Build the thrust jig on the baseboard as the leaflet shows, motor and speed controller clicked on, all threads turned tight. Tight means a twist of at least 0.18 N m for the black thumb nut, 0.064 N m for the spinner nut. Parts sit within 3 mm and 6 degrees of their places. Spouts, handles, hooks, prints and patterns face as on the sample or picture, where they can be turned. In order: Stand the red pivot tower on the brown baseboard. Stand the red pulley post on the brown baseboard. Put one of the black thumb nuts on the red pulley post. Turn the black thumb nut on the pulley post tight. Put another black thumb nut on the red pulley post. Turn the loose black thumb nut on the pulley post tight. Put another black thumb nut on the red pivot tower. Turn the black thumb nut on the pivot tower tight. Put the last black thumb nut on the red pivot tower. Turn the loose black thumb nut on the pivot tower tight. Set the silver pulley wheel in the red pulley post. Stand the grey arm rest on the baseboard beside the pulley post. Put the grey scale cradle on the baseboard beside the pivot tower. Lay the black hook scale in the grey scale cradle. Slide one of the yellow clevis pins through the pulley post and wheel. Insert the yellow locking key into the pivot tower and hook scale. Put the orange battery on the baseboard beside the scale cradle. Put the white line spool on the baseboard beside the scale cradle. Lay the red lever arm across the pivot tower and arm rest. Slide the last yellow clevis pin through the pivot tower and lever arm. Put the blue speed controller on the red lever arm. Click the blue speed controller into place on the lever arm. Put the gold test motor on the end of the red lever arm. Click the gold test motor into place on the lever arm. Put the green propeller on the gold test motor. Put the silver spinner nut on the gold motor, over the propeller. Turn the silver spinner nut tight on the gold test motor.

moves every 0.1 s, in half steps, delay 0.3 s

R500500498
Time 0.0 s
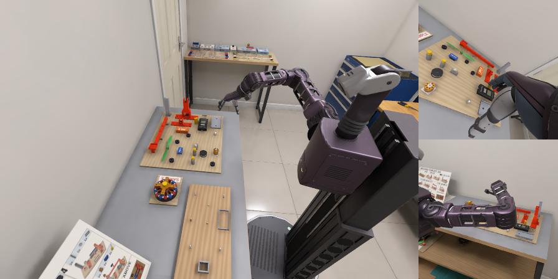C542 R531639464500600500405500531081t513490603i518589604m503590605r489590602l476588586e616601484

hold
Ri501500500r500491501l500498501
Rm501500500r500464495l502480506
Ri502500500m502500500r502446473l505455497
Rr502457456l506449473
R501498498l503468461
Rl502490471
Rl500500486
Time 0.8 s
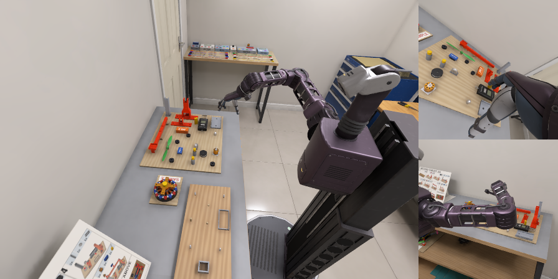C542 R531640464500600500405500531081t513490603i519589604m504590605r490553596l478565591e616601484

Rt500501500i500499500m500499500r500501496
R483496504t500512501i500485501m500488500l500500497
R457488517501502498500t500512501
R427482531505504495500t500514501i500487500m500488500
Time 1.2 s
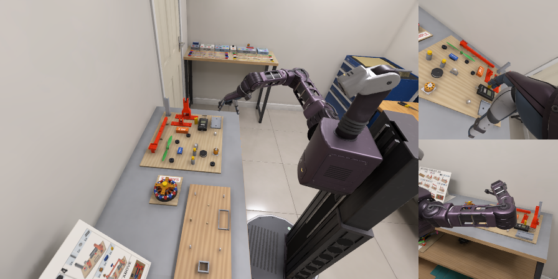C542 R531639464500600500405500531081t513489603i520589604m505590605r491533559l482532553e616601484

R405478542510506489500t500513500i500489500m500488500r500500499
R396476547511506487500t500513500i500490500m500488500
R395472549512506489500t500506500i500495500m500490500e392466457
R395470549510506489500t500504500i500496500
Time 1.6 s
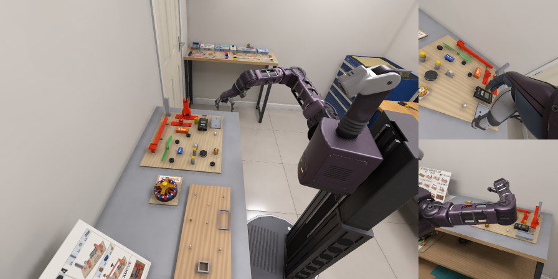C542 R524637468502600501405501532061t513502605i520574605m505578605r491534556l482533550e609598483

R397468549510506491500t500505499i500497499m500498499
R407474542507504494500t502523495i499488498m500490497r500500498l501501498
R426480533506504499500t500508499i500496500m500495499r500500499l501500500
R454486522t500495501i500503501m500501501r500500501
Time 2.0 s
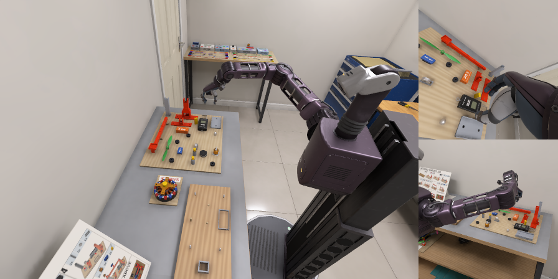C542 R504633478511599507407508536040t513512605i520565605m505565605r491534555l482532550e588592475

Rt499488502r500500501l500500501
hold
hold
hold
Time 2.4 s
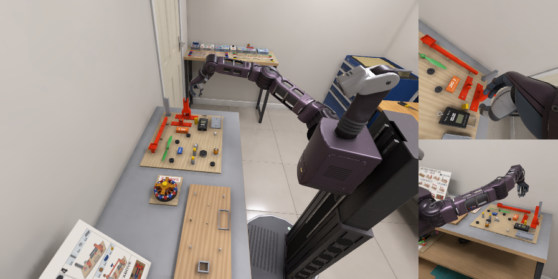C542 R489629485514599509408510538024t513523603i520560605m505560604r491534555l482533550e570593463

hold
hold
hold
R501498498
hold
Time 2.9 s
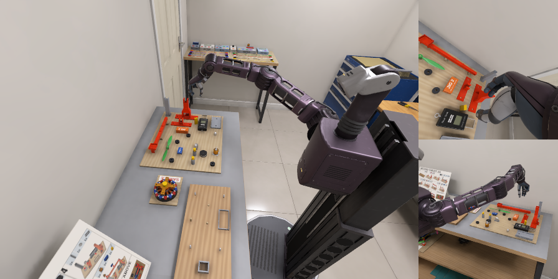C542 R488628485514599510408509539036t513515604i520563605m505563605r491534555l482533550e570593462

R501492498
R501480498e499478496
R501464496e497466497
R501458496e498460499
R501468496e499466502
R501484498
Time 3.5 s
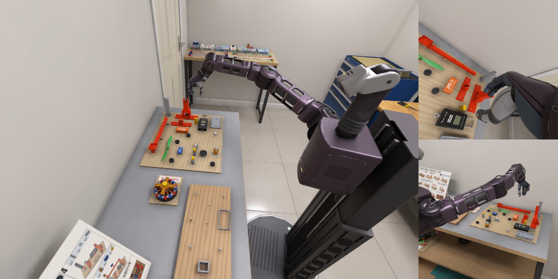C542 R488626486514599510408509539036t513515604i520563605m505563605r491534555l482533550e569592462

hold
hold
hold
hold
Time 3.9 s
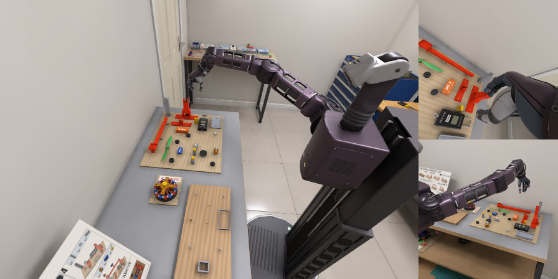C542 R488621485514599510408509539036t513515604i520563605m505563605r491534555l482533550e569585462

hold
B500498504
B501493515
B503485530
B504477545
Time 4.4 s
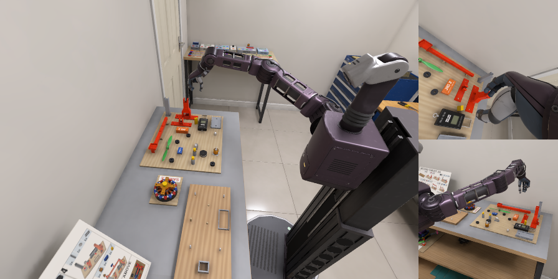C542 R488621485514599510408509539036t513515604i520563605m505563605r491534555l482533550e570585462

B505471557
B506467567
B507465572
B508464574
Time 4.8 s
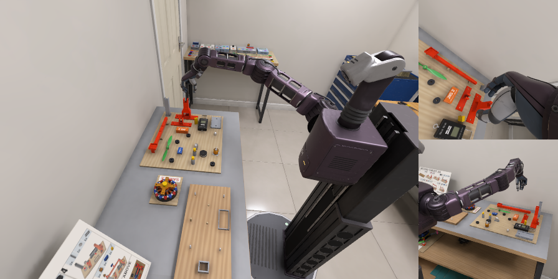C542 R478621478513599511405509529036t513515604i520563605m505563605r491534555l482533550e563585463

B508464573
B507466569
B506470561
B505475551
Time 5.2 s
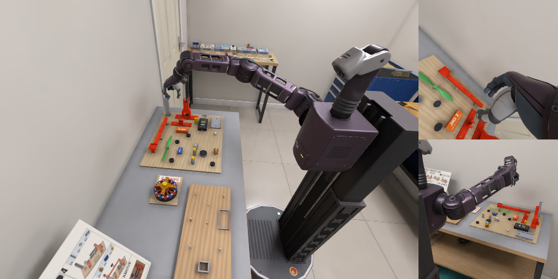C542 R458621460510599514401509509036t513515604i520563605m505563605r491534555l482533550e545585463

B503483536
B502490521
hold
hold
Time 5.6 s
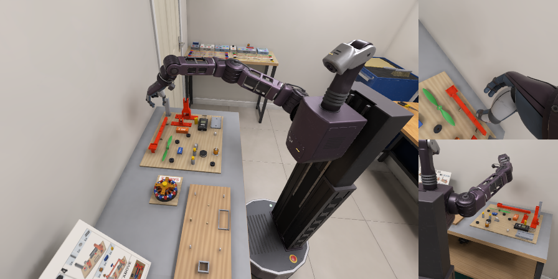C542 R445621443508599515401509492036t513515604i520563605m505563605r491534555l482533550e529585460

hold
hold
hold
hold
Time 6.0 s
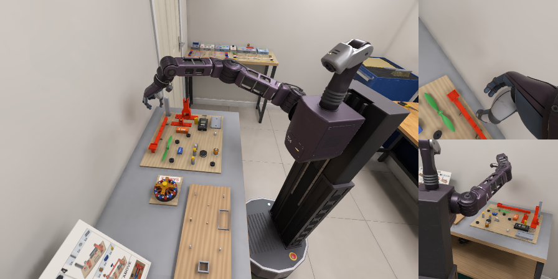C542 R444621440507599515401509490036t513515604i520563605m505563605r491534555l482533550e526585459

hold
hold
R512498522t500495500i500505500m500505500
R520502548498502500500
R530510579494508501500
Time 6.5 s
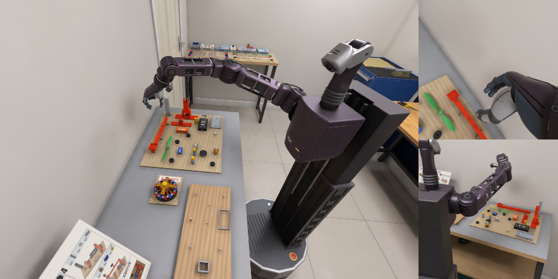C542 R444621440507599515401509490036t513515604i520563605m505563605r491534555l482533550e526585459

R537518592493510504500
R541526597493510504500
R540530593492510502500
R540536593492510502500e550522574
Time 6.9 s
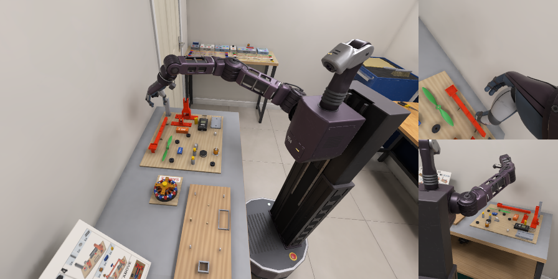C542 R447622448507599514401508491045t513511604i520568605m505568605r491534555l482533550e529585467

R540538593495510503500
R540538593495508503500
R540536593495508503500
R538536594495506503500
